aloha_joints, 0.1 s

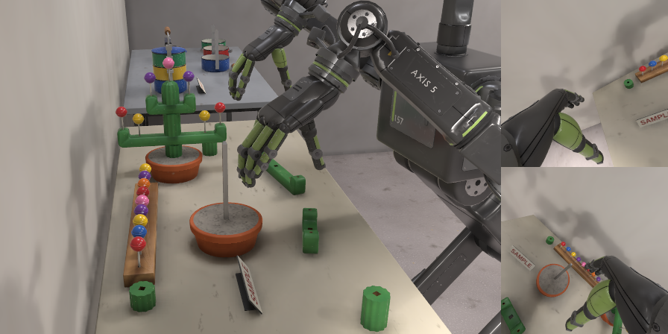R joints 127 37 -91 117 90 -89 80, 417 -94 335, 0 0 -100, 100 0 0, 96, tips 15 -12 123, 21 106 124, 4 106 125, -13 107 122, -28 104 102. L joints 92 52 -56 97 70 -98 37, 528 284 329, 0 0 -100, -100 0 0, 96, tips 15 12 123, 21 -106 124, 4 -106 125, -13 -107 122, -28 -104 102. Torso joints 336. Base. Camera 813 949 640, -30 -87 -40, -94 33 0
[1.611, 0.909, -0.969, 1.696, 1.226, -1.710, 0.653, 1.00, 0.015, 0.012, 0.123, 0.021, -0.106, 0.124, 0.004, -0.106, 0.125, -0.013, -0.107, 0.122, -0.028, -0.104, 0.102, 2.219, 0.653, -1.587, 2.050, 1.567, -1.558, 1.397, 1.00, 0.015, -0.012, 0.123, 0.021, 0.106, 0.124, 0.004, 0.106, 0.125, -0.013, 0.107, 0.122, -0.028, 0.104, 0.102, 0.336, 0.000, 0.000, 0.000]

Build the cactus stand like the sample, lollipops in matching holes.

[1.616, 0.908, -0.968, 1.707, 1.227, -1.716, 0.662, 1.00, 0.015, 0.012, 0.123, 0.021, -0.106, 0.124, 0.004, -0.106, 0.125, -0.013, -0.107, 0.122, -0.028, -0.104, 0.102, 2.223, 0.663, -1.584, 2.061, 1.570, -1.559, 1.399, 1.00, 0.015, -0.012, 0.123, 0.021, 0.106, 0.124, 0.004, 0.106, 0.125, -0.013, 0.107, 0.122, -0.028, 0.104, 0.102, 0.336, 0.029, 0.029, 0.001]
